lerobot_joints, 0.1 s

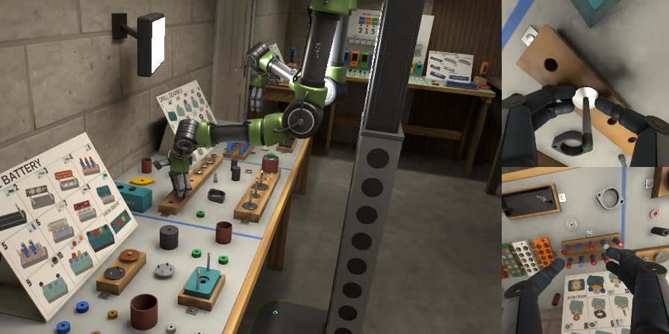R joints 24 -9 119 -37 -92 -119, 364 -421 209, 0 0 -100, 5 100 0, 60, tips 0 -39 145, 12 38 147, -12 38 147. L joints 0 -3 82 35 -55 118, 478 168 27, 0 0 -100, 67 -74 0, 25, tips 0 21 128, 12 -21 130, -12 -21 130. Torso joints 836. Base. Camera -20 1389 648, 20 -91 -36, -97 -24 8
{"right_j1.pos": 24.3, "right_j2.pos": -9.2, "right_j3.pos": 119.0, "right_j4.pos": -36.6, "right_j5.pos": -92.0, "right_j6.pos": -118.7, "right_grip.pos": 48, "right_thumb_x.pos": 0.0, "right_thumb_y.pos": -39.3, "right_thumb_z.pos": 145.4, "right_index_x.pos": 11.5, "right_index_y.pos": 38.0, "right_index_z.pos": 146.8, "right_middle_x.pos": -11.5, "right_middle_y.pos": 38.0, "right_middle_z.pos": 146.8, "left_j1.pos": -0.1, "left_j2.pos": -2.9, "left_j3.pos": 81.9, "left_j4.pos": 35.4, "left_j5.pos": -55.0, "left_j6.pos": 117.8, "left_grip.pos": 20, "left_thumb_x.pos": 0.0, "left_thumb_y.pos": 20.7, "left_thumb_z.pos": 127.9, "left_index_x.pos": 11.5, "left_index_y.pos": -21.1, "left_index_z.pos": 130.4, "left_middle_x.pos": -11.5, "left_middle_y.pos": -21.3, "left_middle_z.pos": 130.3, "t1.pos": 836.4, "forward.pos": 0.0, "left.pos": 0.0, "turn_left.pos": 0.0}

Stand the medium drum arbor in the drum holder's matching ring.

{"right_j1.pos": 24.4, "right_j2.pos": -9.2, "right_j3.pos": 119.1, "right_j4.pos": -36.5, "right_j5.pos": -91.9, "right_j6.pos": -118.7, "right_grip.pos": 48, "right_thumb_x.pos": 0.0, "right_thumb_y.pos": -38.6, "right_thumb_z.pos": 145.8, "right_index_x.pos": 11.5, "right_index_y.pos": 38.4, "right_index_z.pos": 146.8, "right_middle_x.pos": -11.5, "right_middle_y.pos": 38.4, "right_middle_z.pos": 146.8, "left_j1.pos": -0.1, "left_j2.pos": -3.8, "left_j3.pos": 86.3, "left_j4.pos": 33.9, "left_j5.pos": -58.0, "left_j6.pos": 120.3, "left_grip.pos": 8, "left_thumb_x.pos": 0.0, "left_thumb_y.pos": 16.7, "left_thumb_z.pos": 126.9, "left_index_x.pos": 11.5, "left_index_y.pos": -17.0, "left_index_z.pos": 129.4, "left_middle_x.pos": -11.5, "left_middle_y.pos": -17.3, "left_middle_z.pos": 129.3, "t1.pos": 836.3, "forward.pos": 0.1, "left.pos": -0.1, "turn_left.pos": 0.0}
